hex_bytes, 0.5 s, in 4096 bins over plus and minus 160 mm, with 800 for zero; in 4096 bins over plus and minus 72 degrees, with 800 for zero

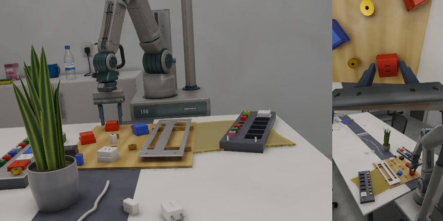R -228 314 1269, 0 100 0, -100 0 -1, 55. Base. Camera 355, -2 22 98, 100 7 0

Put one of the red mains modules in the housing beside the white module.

800800806800800800B76800800800
